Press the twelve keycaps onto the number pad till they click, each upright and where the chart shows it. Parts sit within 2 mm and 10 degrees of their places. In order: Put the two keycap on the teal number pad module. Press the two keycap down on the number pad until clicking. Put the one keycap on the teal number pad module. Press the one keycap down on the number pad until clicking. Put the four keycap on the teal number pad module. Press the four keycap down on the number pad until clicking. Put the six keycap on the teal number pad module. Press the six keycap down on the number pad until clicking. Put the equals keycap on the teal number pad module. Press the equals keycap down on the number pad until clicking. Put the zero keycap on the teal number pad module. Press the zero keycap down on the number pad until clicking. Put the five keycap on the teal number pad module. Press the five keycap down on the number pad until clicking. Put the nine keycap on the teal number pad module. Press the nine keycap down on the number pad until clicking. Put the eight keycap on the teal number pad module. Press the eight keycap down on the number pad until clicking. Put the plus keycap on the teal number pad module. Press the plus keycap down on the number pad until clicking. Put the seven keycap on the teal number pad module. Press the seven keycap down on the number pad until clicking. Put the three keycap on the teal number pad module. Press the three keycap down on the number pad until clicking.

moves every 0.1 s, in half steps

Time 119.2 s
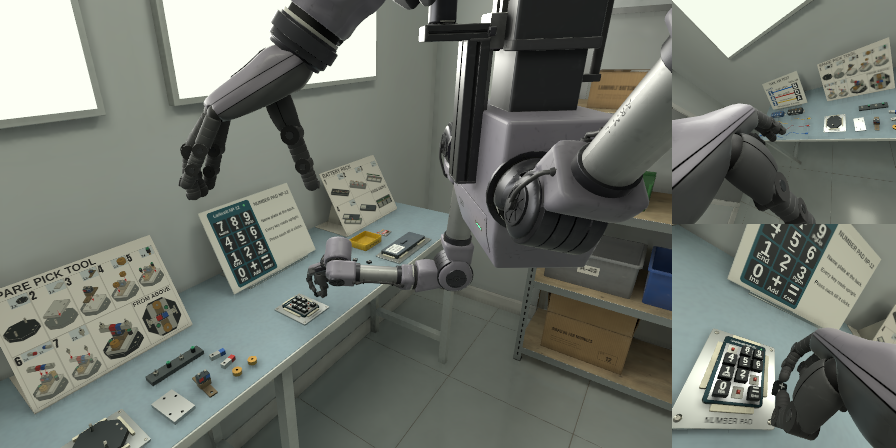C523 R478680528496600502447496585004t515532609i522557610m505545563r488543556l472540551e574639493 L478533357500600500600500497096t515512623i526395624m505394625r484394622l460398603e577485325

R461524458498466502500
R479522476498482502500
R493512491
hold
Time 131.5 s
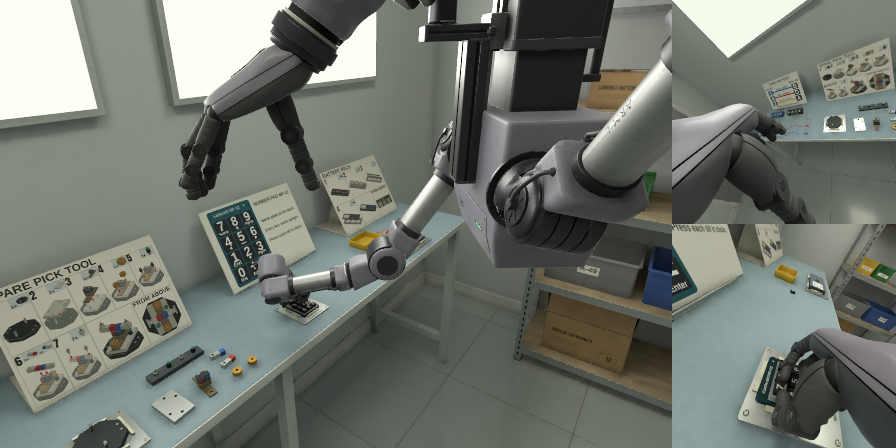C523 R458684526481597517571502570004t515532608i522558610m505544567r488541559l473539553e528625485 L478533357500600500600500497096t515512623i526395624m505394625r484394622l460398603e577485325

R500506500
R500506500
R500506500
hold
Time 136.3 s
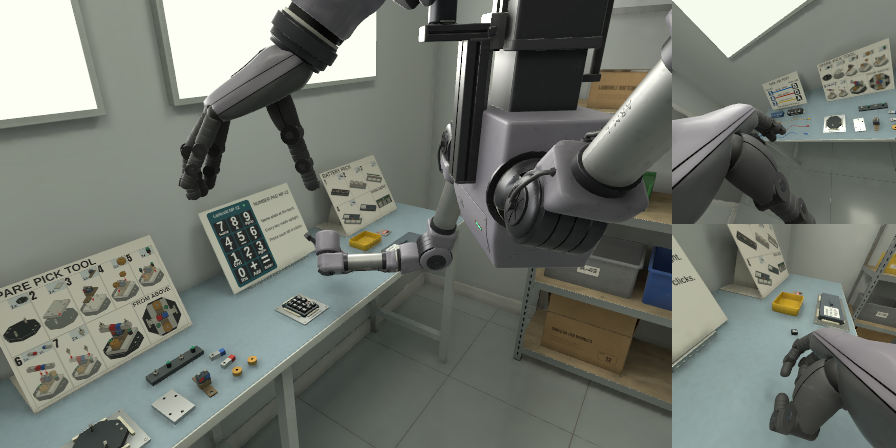C523 R487678569463589527563503578010t515529608i522564609m505544574r489540566l473538559e565636513 L478533357500600500600500497096t515512623i526395624m505394625r484394622l460398603e577485325

R573508603498490504500
R571508601498490504500
R571512599498490504500
R571516599498490504500
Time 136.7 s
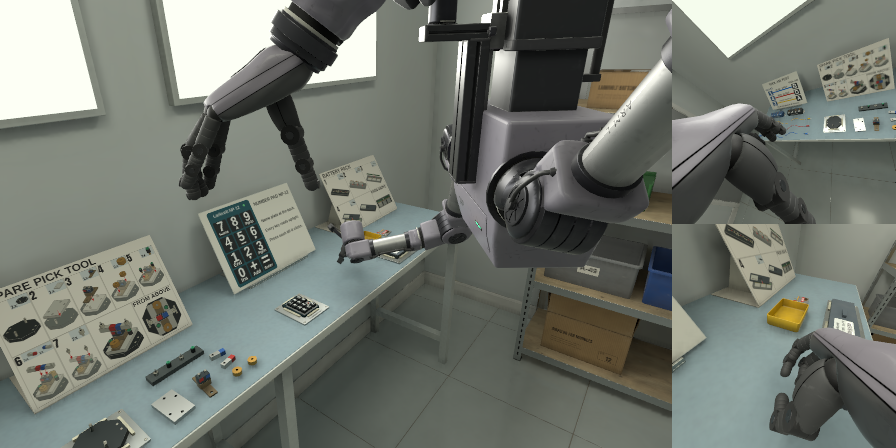C523 R502681590458588523557505582010t515529608i522564609m505544574r489540566l473538559e584626535 L478533357500600500600500497096t515512623i526395624m505394625r484394622l460398603e577485325

R564518590498490504500
R552520573498492502500
R538526550500496502500
R524530534500498502500
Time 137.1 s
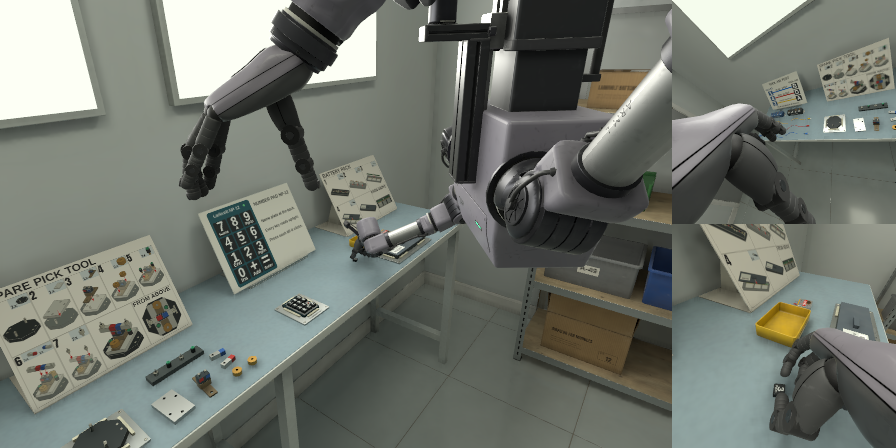C523 R512685604455587520552507585010t515529608i522564609m505544574r489540566l473538559e593615547 L478533357500600500600500497096t515512623i526395624m505394625r484394622l460398603e577485325

R510528517500498500500
R497522506
R494516501
R496514498
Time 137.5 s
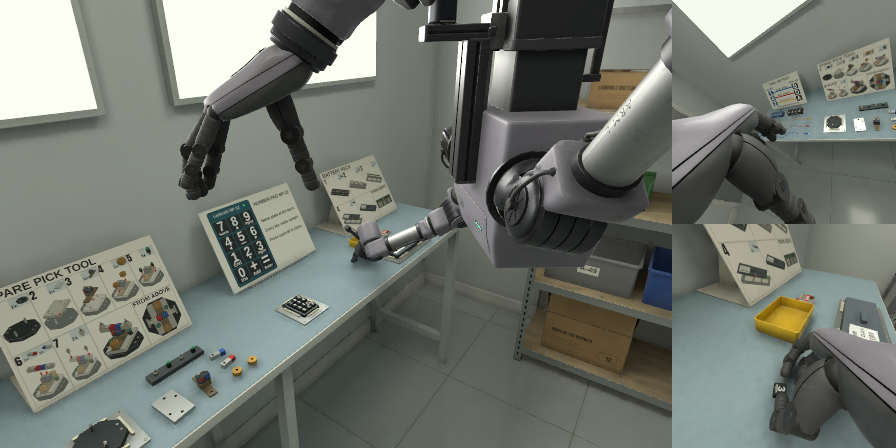C523 R512690605455587520552507585010t515529608i522564609m505544574r489540566l473538559e591617545 L478533357500600500600500497096t515512623i526395624m505394625r484394622l460398603e577485325

R498508500
hold
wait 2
Rt500502500i500497500
Rt500504500i500496500
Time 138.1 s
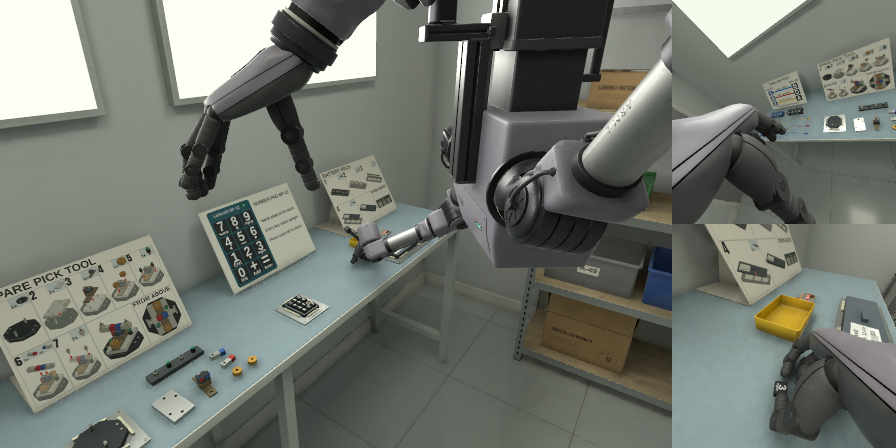C523 R512691605455587520552507585010t515529608i522564609m505544574r489540566l473538559e590618544 L478533357500600500600500497096t515512623i526395624m505394625r484394622l460398603e577485325

Ri500496500
Rt500503500i500496500
Rt500502500i500496500
Rt500498500i500500501
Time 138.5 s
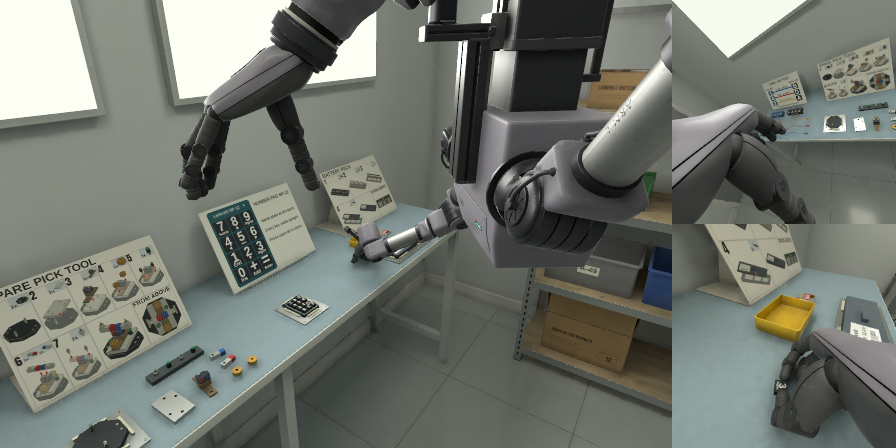C523 R512690605455587520552507585004t515532609i522559610m505544574r489540566l473538559e590618544 L478533357500600500600500497096t515512623i526395624m505394625r484394622l460398603e577485325

Rt500501499i500499499m500500499
R500500500t501504498i500496498m500500497r500500497l500500498
Rt501505498i500495497
Rt501506498i500494498m500500497r500500497l500500497
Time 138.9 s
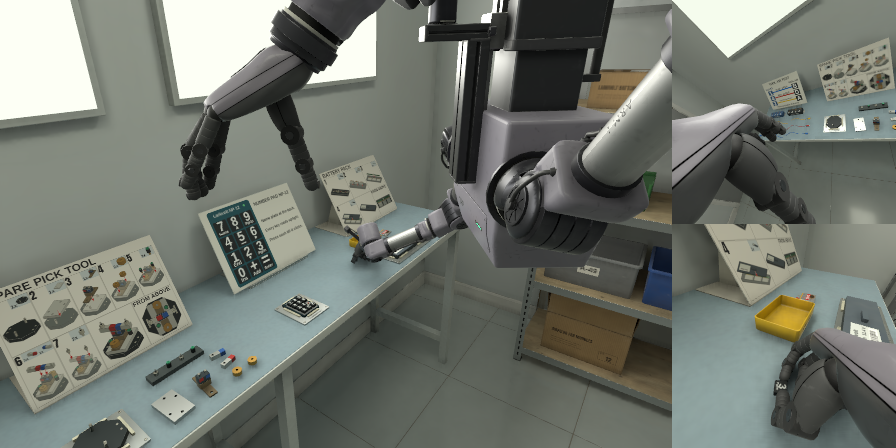C523 R512690605455587520552507585004t516532608i522559609m505544571r489540563l473538557e591618544 L478533357500600500600500497096t515512623i526395624m505394625r484394622l460398603e577485325

R500494500m500500497r500500497
R500482500t500505498m500500497l500500498
R498474496500494500500t500503499i500497498m500500497r500500497l500500498
R493470489500484500500m500500497r500501498l500501498
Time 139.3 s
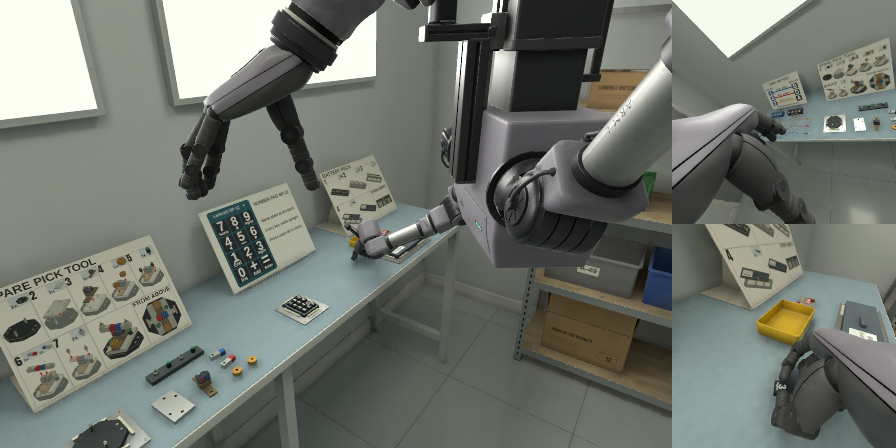C523 R511687605455587519549507587004t515532608i522558610m505544568r489540560l473538555e592616546 L478533357500600500600500497096t515512623i526395624m505394625r484394622l460398603e577485325

R483474474500468500500
R473476457500450500500l500501499
R463480442500432498500
R458482432500422498500
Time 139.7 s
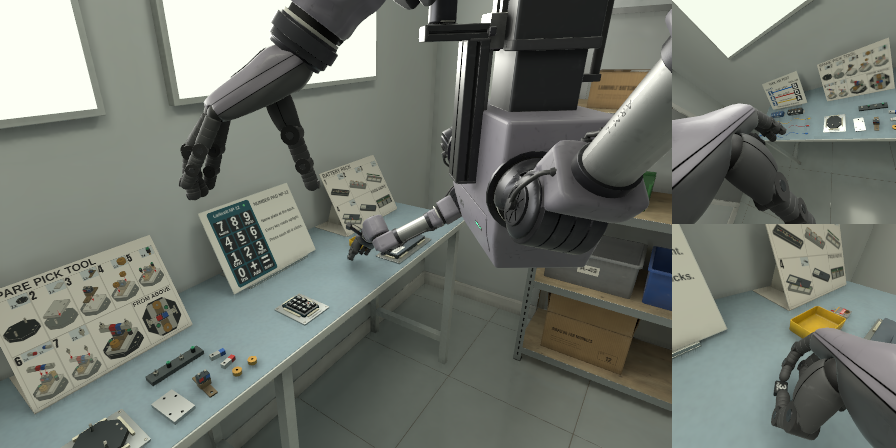C523 R505682594452588500512506599004t515532608i522558609m505544566r488541559l473539553e599609551 L478533357500600500600500497096t515512623i526395624m505394625r484394622l460398603e577485325

R454484431500418500500t501504498i500496498
R452488427498414500500t501505498i500495498m500501498r500501499l500501499
R454490429498416498500r500501498l500501498
R454490429500420500500t501506498i500494497m500501498
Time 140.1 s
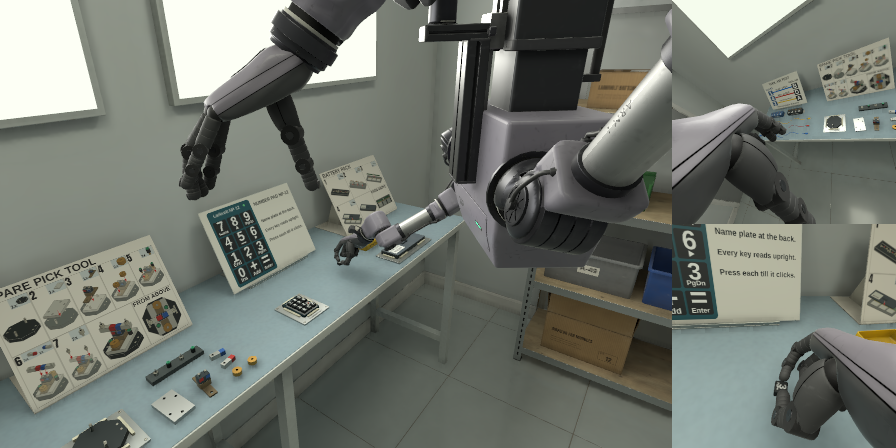C523 R496680578462589473453507588004t515532608i522558610m505545564r488542557l472540552e600603555 L478533357500600500600500497096t515512623i526395624m505394625r484394622l460398603e577485325

R452490433500424500500r500501498
R455494436500428500500t501507497i500493496m500500499
R457494440500430500500
R459496438500432500500
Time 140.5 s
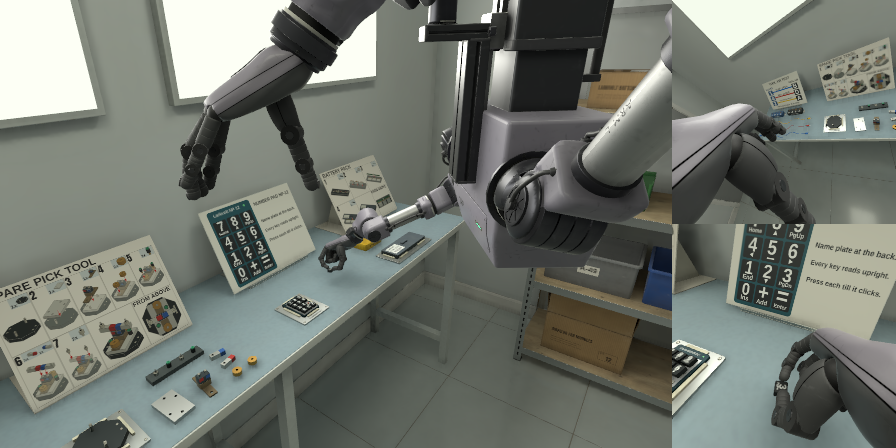C523 R487679564480589458416506553004t515533608i522558610m505545563r488543556l472540551e594604557 L478533357500600500600500497096t515512623i526395624m505394625r484394622l460398603e577485325

R457496436502430500500
R454498431502426500500
R451500423500420500500
R449500419500416500500
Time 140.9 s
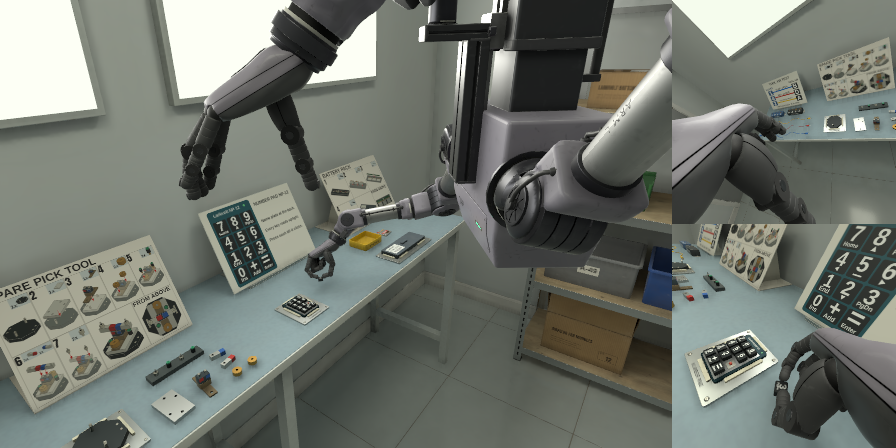C523 R479679549504589456400506502004t515533608i522558610m505545563r488543556l472540551e580611553 L478533357500600500600500497096t515512623i526395624m505394625r484394622l460398603e577485325

R447502415500414500500
R449504419500420500500
R456508426500428500500
R465512441500442500500
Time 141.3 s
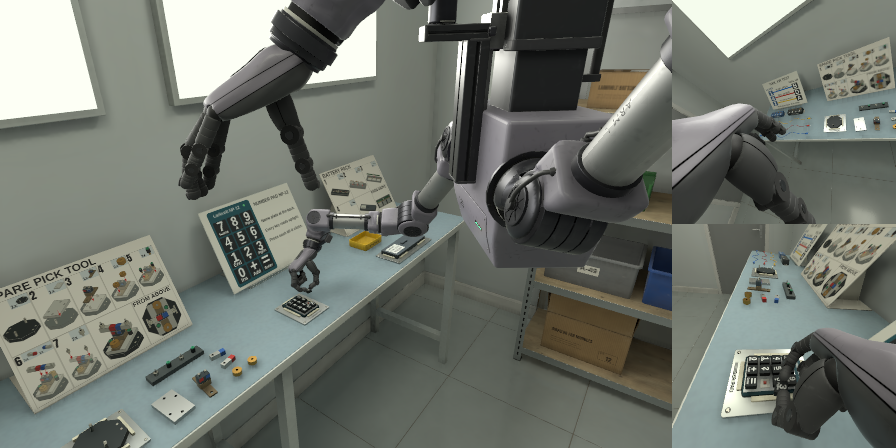C523 R470681534526590464414505450004t515533608i522558610m505545563r488543556l472540551e554621539 L478533357500600500600500497096t515512623i526395624m505394625r484394622l460398603e577485325

R478518460500460498500
R487518477500476498500
R495510490t501506498l500501499
Rt501503499i500495498
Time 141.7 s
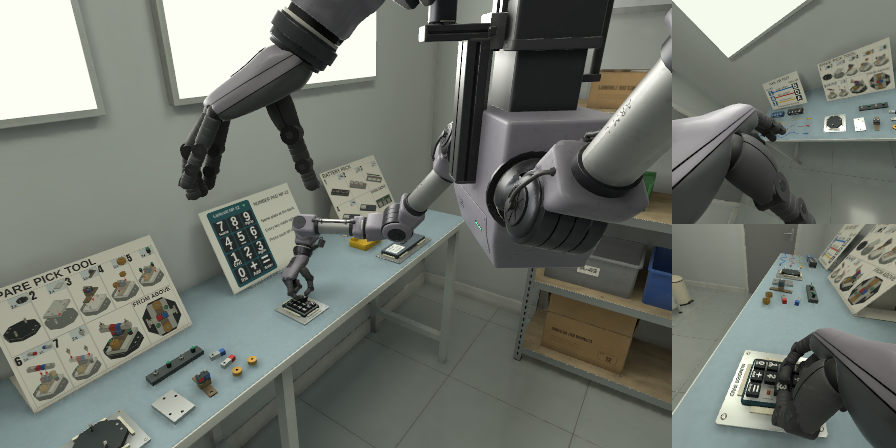C523 R468683530532590469422506438004t515533608i522558610m505545563r488543556l472540551e542621532 L478533357500600500600500497096t515512623i526395624m505394625r484394622l460398603e577485325

Ri500496498m500500501r500499501l500500501
R500500498m500499502r500499502l500499502
R504500498498500502500m500499503r500499503
R510500495495500507500l500499502
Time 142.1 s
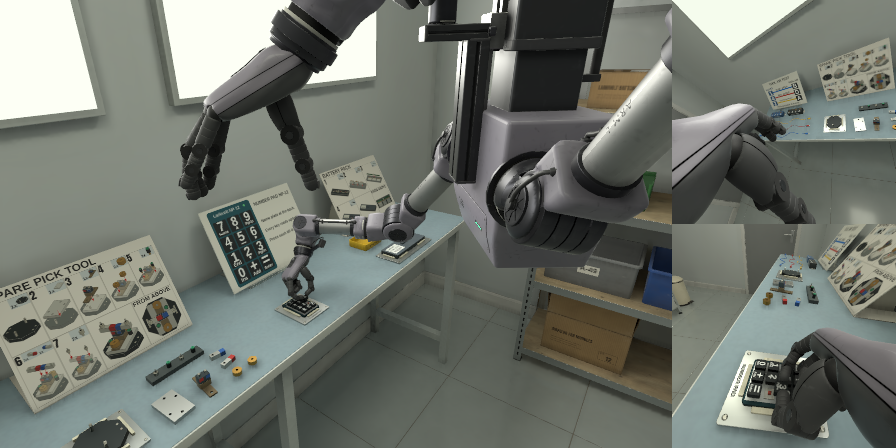C523 R468683529530590468422504438003t515532608i522558610m505544566r488542558l472540553e542621532 L478533357500600500600500497096t515512623i526395624m505394625r484394622l460398603e577485325

R515502492493500509500
R517502490491500509500
R513502493493500507500
R506506497496500504500
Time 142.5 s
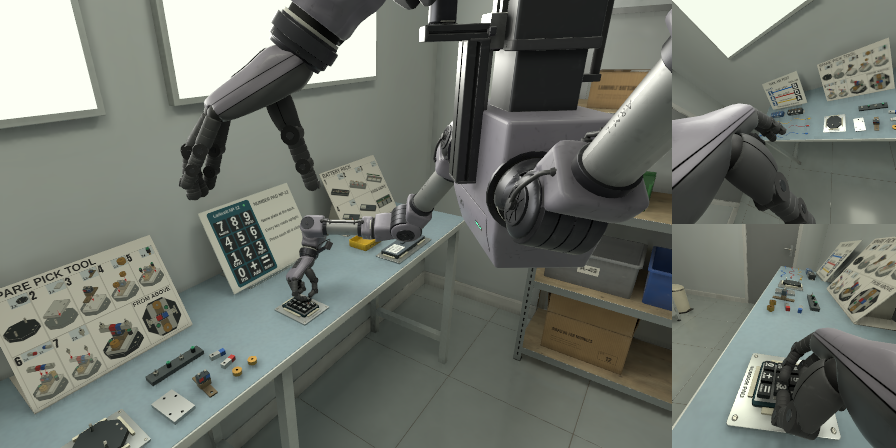C523 R471684528525590464422497437004t515532608i522558610m505544566r488542559l473539554e548622534 L478533357500600500600500497096t515512623i526395624m505394625r484394622l460398603e577485325

R500508500
R498508500
R500506500
R502506500
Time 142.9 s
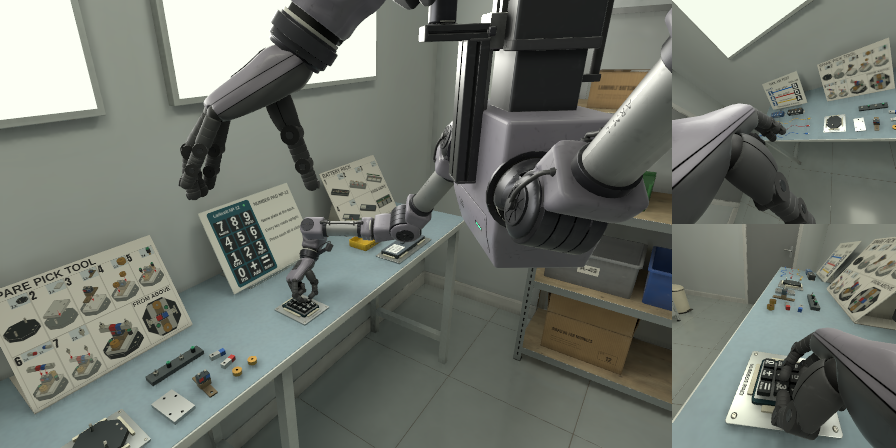C523 R471685528525590463422496437004t515532608i522558610m505544566r488542559l473539554e548622534 L478533357500600500600500497096t515512623i526395624m505394625r484394622l460398603e577485325

R500506500
hold
R500502500
hold
hold
